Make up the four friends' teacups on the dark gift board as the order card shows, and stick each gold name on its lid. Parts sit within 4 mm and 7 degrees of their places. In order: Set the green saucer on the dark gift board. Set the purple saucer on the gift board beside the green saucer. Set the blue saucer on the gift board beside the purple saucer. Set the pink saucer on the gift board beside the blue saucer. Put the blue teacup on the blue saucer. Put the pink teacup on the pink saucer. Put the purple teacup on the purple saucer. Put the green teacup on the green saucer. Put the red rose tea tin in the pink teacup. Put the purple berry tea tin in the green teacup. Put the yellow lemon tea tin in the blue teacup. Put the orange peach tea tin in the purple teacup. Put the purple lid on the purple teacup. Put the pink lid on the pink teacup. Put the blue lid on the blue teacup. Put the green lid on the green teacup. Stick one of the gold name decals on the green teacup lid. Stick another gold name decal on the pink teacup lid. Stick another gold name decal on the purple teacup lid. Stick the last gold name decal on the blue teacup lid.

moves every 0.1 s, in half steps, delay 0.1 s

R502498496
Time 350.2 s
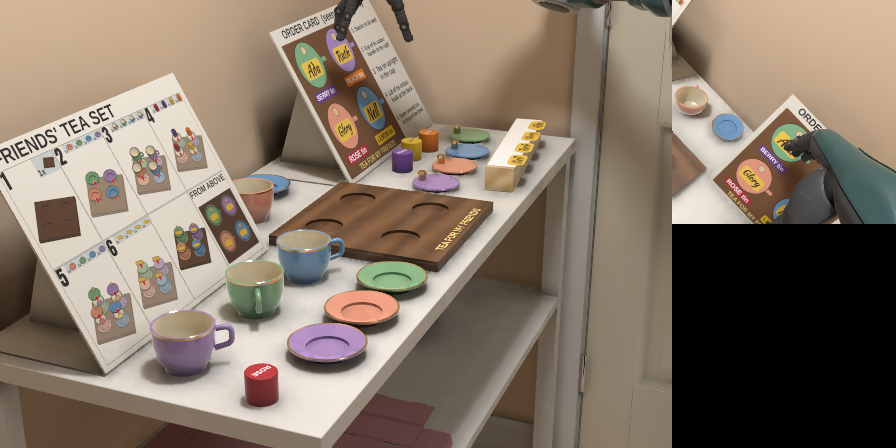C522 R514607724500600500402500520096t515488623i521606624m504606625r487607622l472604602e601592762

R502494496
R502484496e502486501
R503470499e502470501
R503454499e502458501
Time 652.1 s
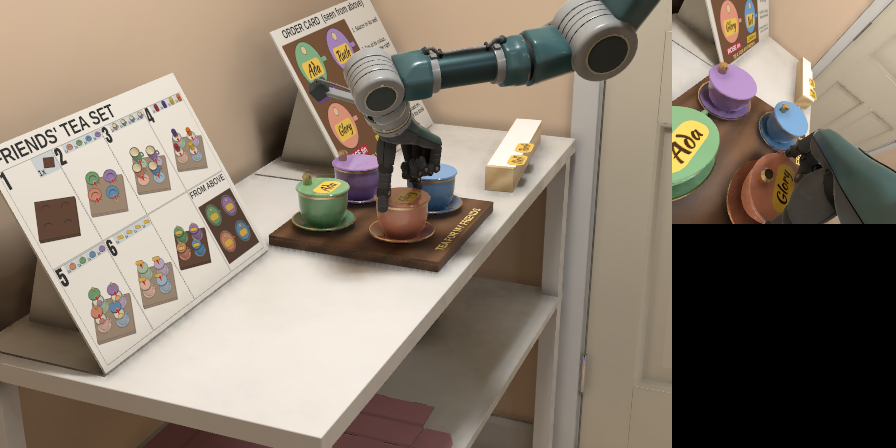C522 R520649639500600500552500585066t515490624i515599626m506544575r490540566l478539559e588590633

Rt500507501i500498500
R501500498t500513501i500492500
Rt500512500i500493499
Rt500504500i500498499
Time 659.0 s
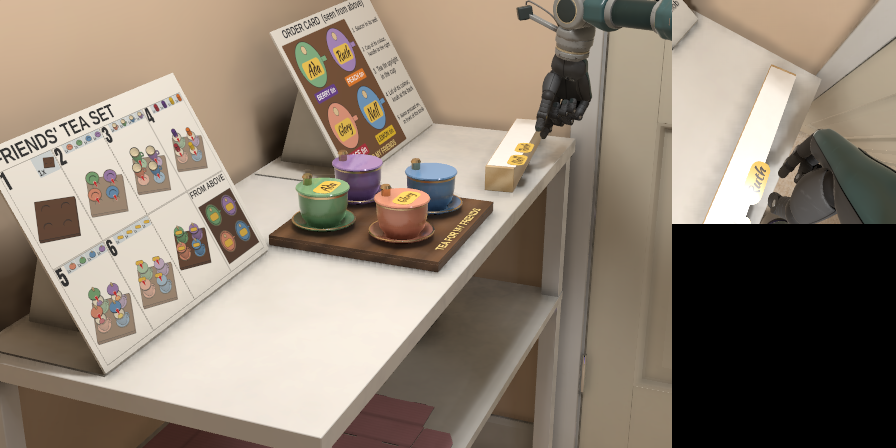C522 R588653728458581458537557573010t515529625i515564626m507543574r491540566l479539559e648589662

R484538502
R480524501
R480504501t500503500i501496500
R487490499t500505500i501493500
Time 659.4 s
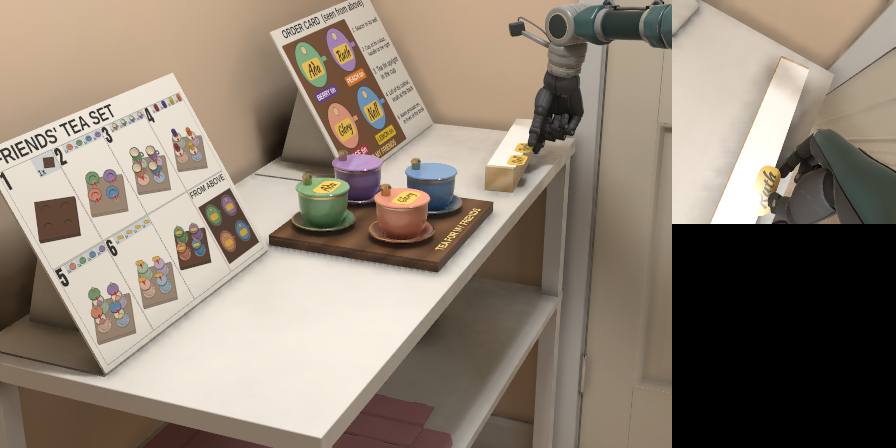C522 R584658729459581458537557573009t515530625i515563626m507543574r491540566l479539559e643589663

R495486496t500505500
R498486495500500500500t500505500i500497499
R498490495t500505500i500498499
R501496498t500505500
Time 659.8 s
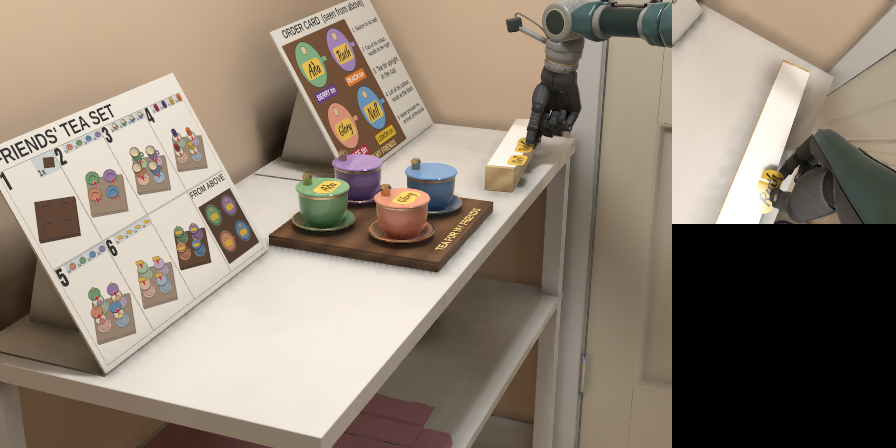C522 R584656729459581458537557573000t515537625i515561626m507543574r491540566l479539559e643589663

R503498503t500505500
R505500504t499505500
R506500502t500502499i501497499
Rt500504498i501493498m500500498r499500498l500500498
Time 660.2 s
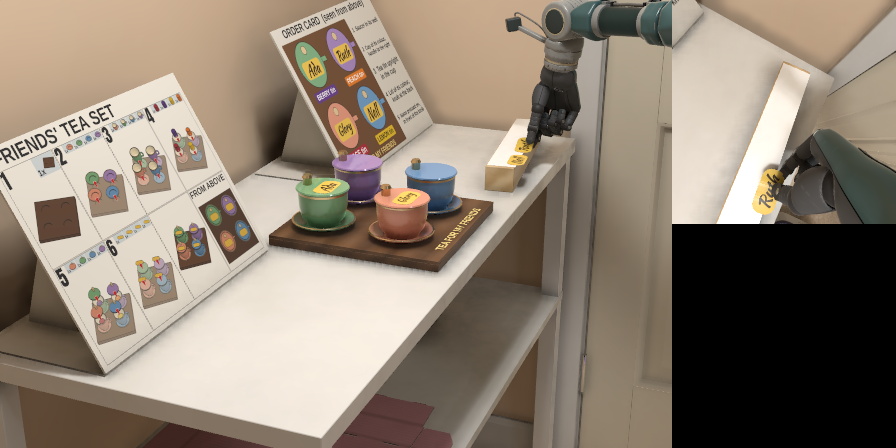C522 R584657730459581458537557573000t515541625i516559625m507543574r491540566l479539559e643589663

Rm500500497r500500497
Rt500504499m500500497r500500497l501500497
Rm500500497r500500497
Rm500500497r500500497l500501498
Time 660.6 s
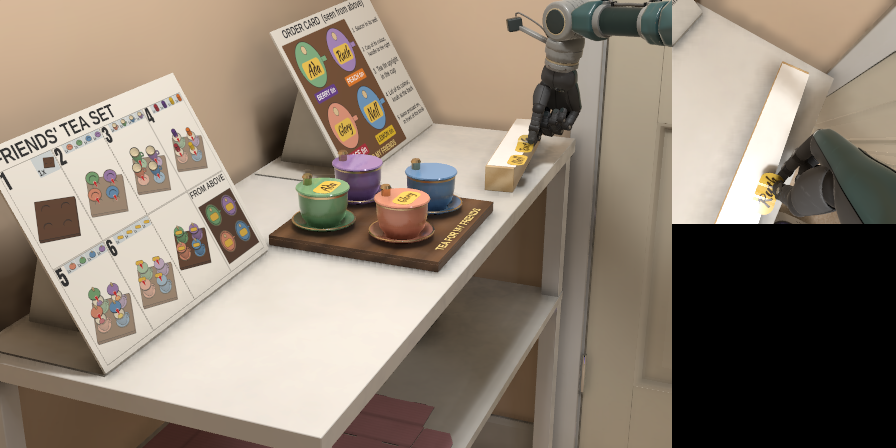C522 R584657730459581458537557573000t515543624i516555624m507544571r490540562l479539556e643589663

R500496496m500500497l500501498
R499488493m500500497r500501498
R498480488l500501498
R499476487
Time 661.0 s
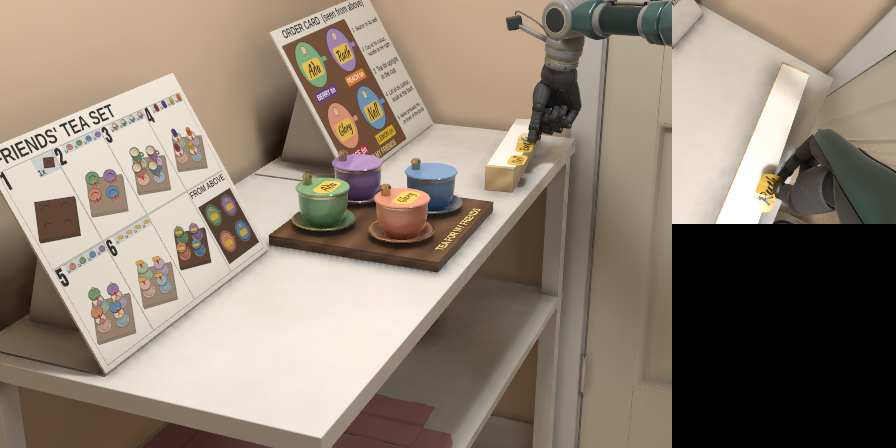C522 R584655729459581458537557573000t515543624i516555624m507544567r490541560l479541554e644589663

R497470486r499501499
R496462488
R493460486t500502500i500499500
R485466483t501500500i500499500r501499501
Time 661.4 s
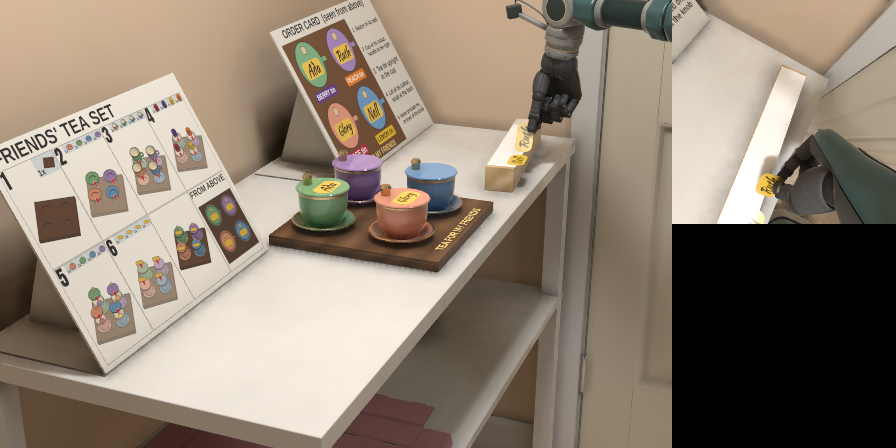C522 R583648727459581458537557573000t515543624i516555625m507544567r490542559l478541553e646589662

R466472473503502499500t500499500i500501500
R441478458505502498500t500498500i500502500
R421480446507504499500t500497500i500503500
R411482437507504499500t500497500i500504500
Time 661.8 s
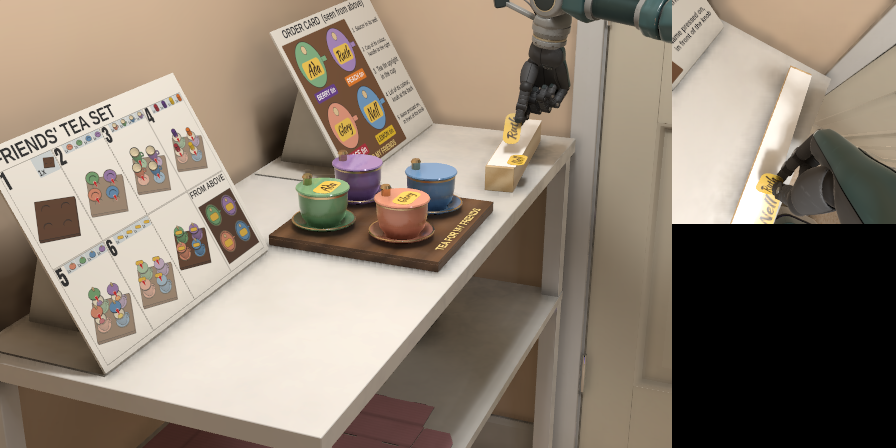C522 R573644720459583461539554574000t515541624i516557625m507544567r491541560l478541553e642592659

R406482435508504497500t500491500i499508500m500500502r500500502l500499502
R406482435508504497500t500491500i499509500m500499504r499500503l500498503
R406482435508504497500i498509500m500498504r499500504l500498503e441508486
R406482435507504499500m500499503r500500504l501499503
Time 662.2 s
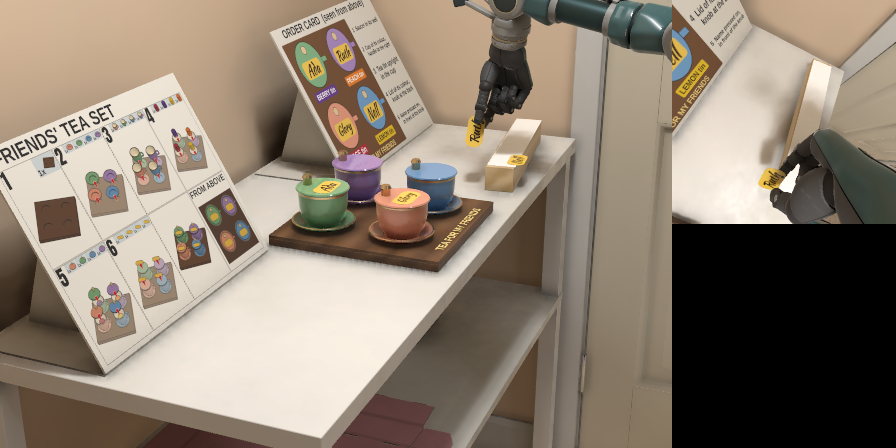C522 R554640707460585467543549576008t515532624i515567625m507543570r490540563l478539556e631595655

R406482433507504499500i499504501m500500502r500500502
R406482433508504497500i499501501r500500502l500500502
R406482435508504497500i500500501m499501502
R406482435508504497500t500499500i500498500l500500501
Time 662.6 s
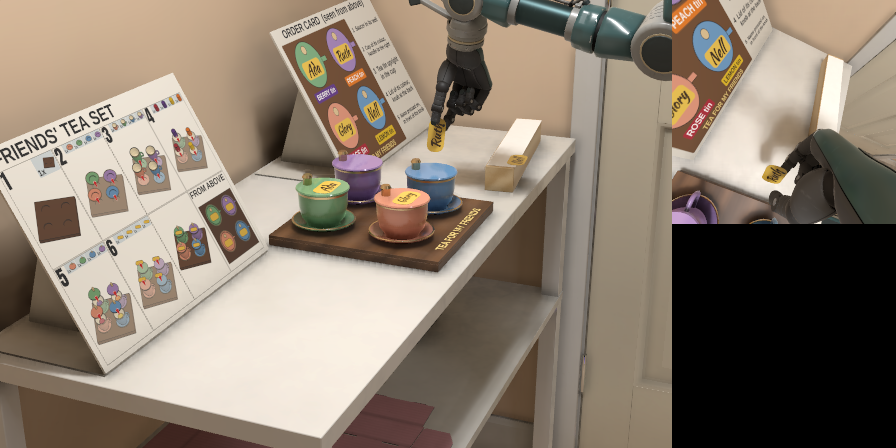C522 R532636693461588474546544577011t515531624i514571626m506543573r490540566l478539559e617595650

R406482435507504499500i500497500e421488481
R405482432507504499500i500496500m500501501e426478500
R409484437507504499500l500500501e433470516
R418488442505502498500i500497499e435466521
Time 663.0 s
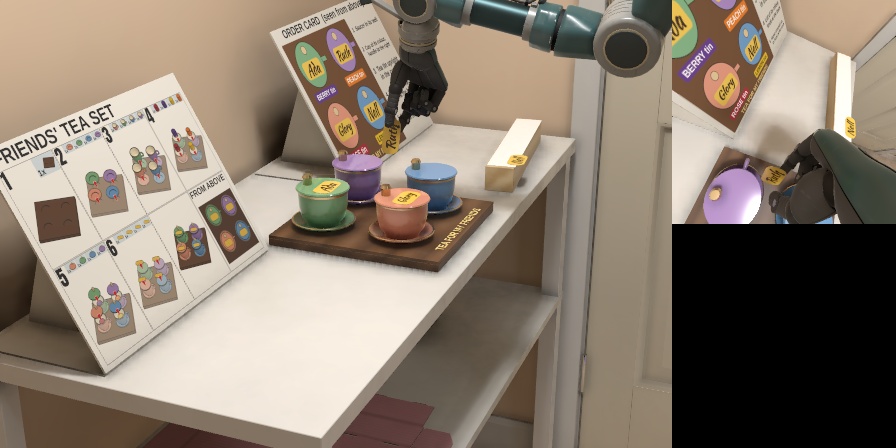C522 R515634682461590479549540578010t515530624i515567626m506543574r490540566l479539559e602592649

R440498458505502498500e447470513
R464510472i500498499e467482501
R486514486i500499500
hold
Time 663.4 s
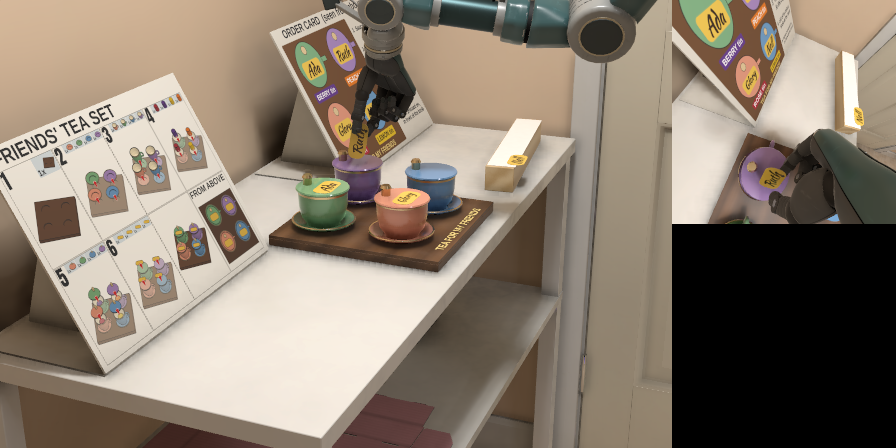C522 R506635676462591481550537578009t515530624i515565625m506544574r490540566l478539560e595588650

R501500498
hold
hold
hold
R503500497497500501500i500501500
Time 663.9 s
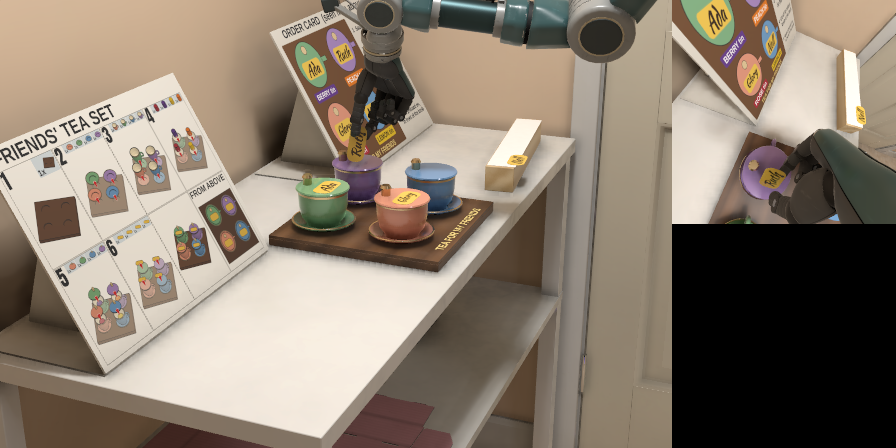C522 R506635676462591481550537578009t515530624i515565625m506544574r490540566l478539560e594588650

R503504499494500504500e508498512
R506508500491500507500
R506508502491498507500
R506508502497498503500
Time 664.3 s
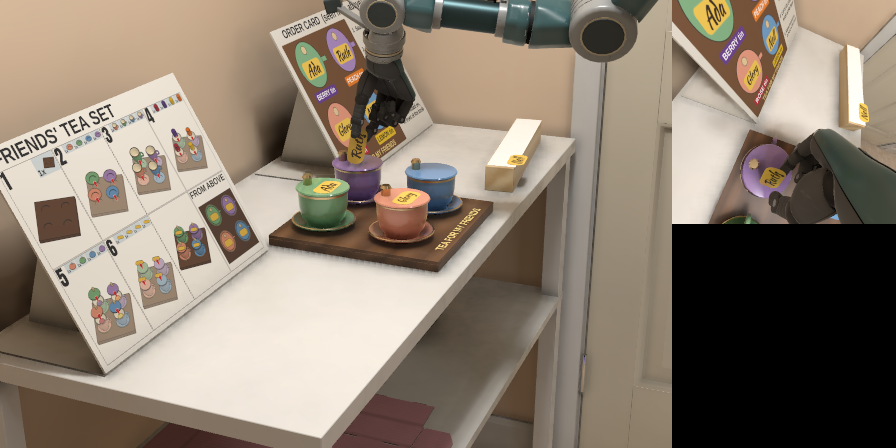C522 R507636677459588477549542576010t515530624i515566625m506544574r490540566l478539560e597588652

R504508502504498500500
R504512502516500493500
R504514502524500490500e490494504
R501512498531498487500e484490502
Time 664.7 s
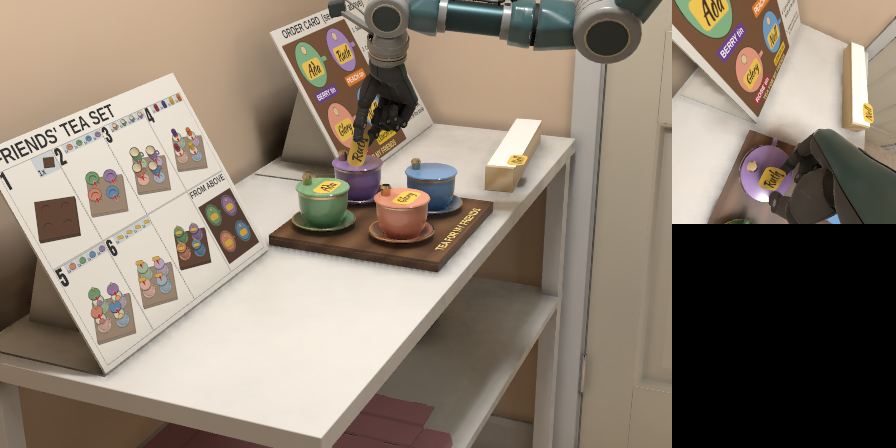C522 R507639678461590481549537579010t515530624i515566625m506544574r490540566l478539560e596588652

R501510498534498486500
R500508494531498487500
R500508494526498489500
R500504496521498491500
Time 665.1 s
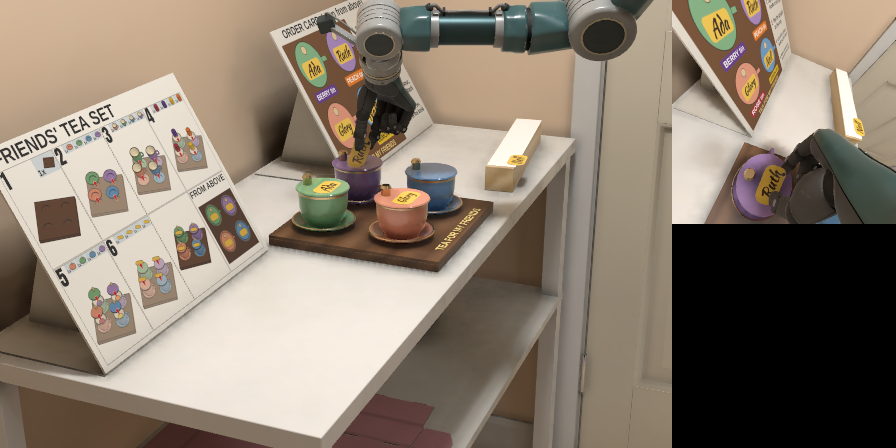C522 R508641678470595501550515585010t515530624i515566625m506544574r490540566l478539560e593587650

R501502498513498495500
R502500496
Ri500500501
R502500496
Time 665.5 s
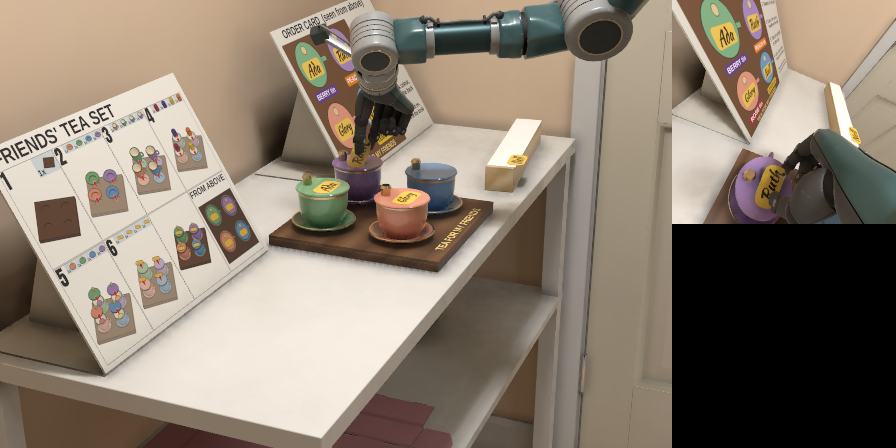C522 R508642678473596508549507587010t515530624i515566626m506544574r490540566l478539560e592587649

hold
hold
Ri500499499
hold
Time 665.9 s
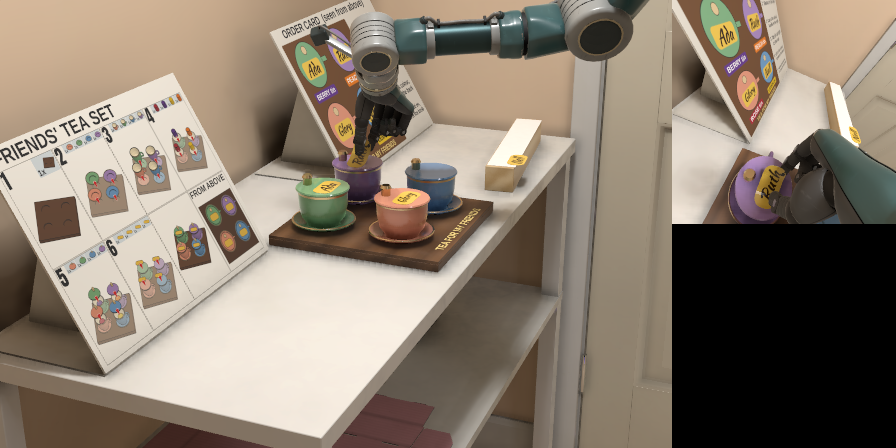C522 R508642678473596508549507587010t515530624i515566626m506544574r490540566l478539560e592587649

Ri499500499
R503500497503500497500
R503500497506500496500
R503502497512498492500
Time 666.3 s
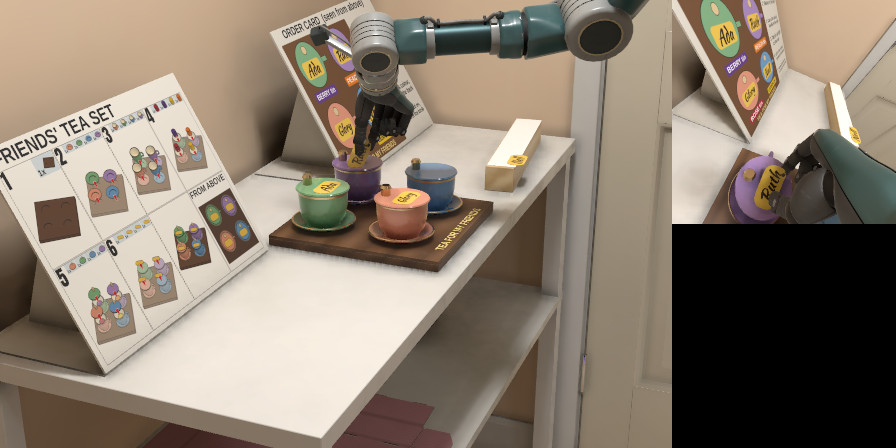C522 R508642678474596509549505587009t515530624i515565625m506544574r490540566l478539560e591587649

R503504497517496490500
R503508497519494491500
R503508499518492492500
R503510499515494495500
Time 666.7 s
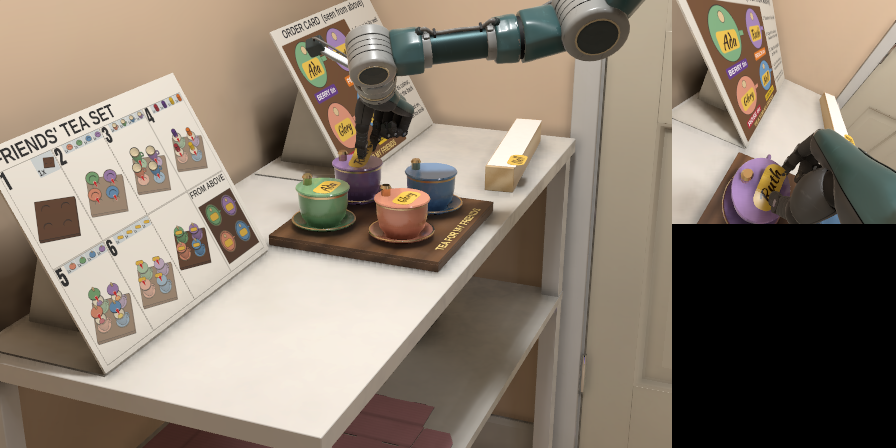C522 R509644679480596520546491589009t515530624i515565625m506544574r490540566l478539560e589586647

R503508499510498498500i500501501
R501506498505500498500
R501502498503500499500
hold
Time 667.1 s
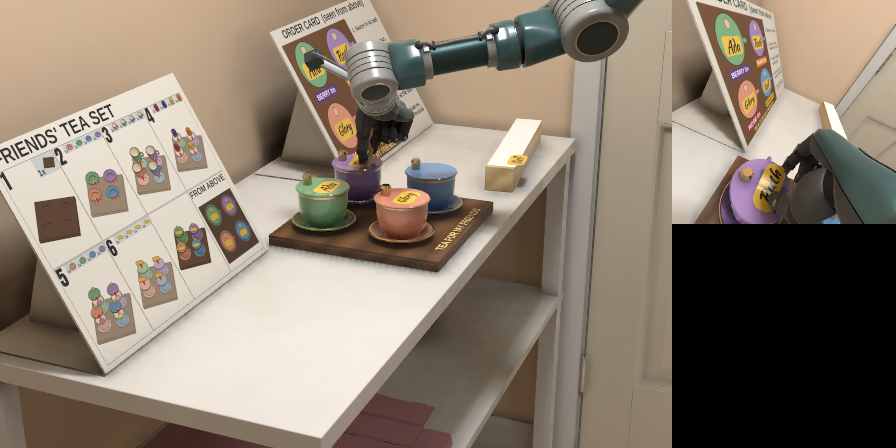C522 R509646679481595524545486588010t515530624i515567626m506544574r490540566l478539560e588586646

Rt500501500i500495499
Rt500503499i500493498m500500498r500500498l501501498
Ri501494498m500500497r500500497
R503500499m500500497r500500497l501500497
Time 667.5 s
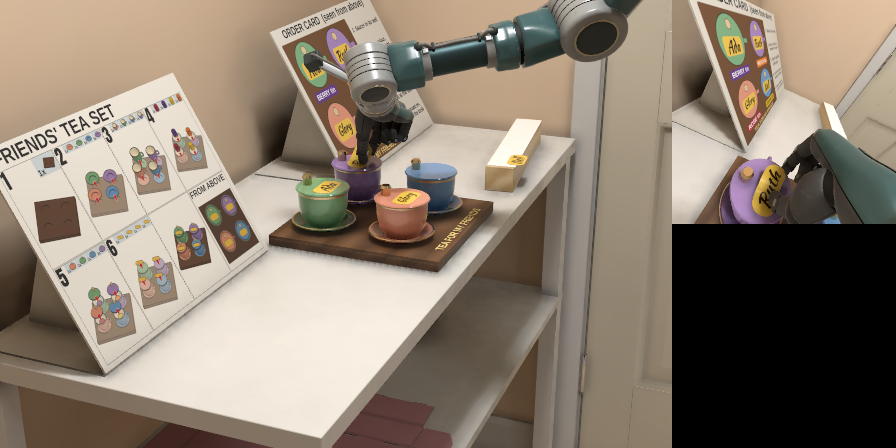C522 R509646679481595524544486589006t515532623i515561625m506544573r490540565l479539559e589586646

R503502499t500501500i500499500m500500497r500500497l500500498
Rm500500497l500500498
R502502496m500500498
R503502499t500498501i500502501m500500501r500500501l500500501
